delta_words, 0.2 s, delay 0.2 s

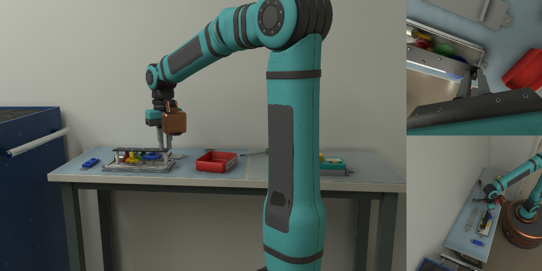R -131 303 1204, 0 100 0, 92 0 40, 15. Camera 379, -1 22 98, 100 2 0

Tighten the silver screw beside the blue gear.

R up 1 cw 2 close 15
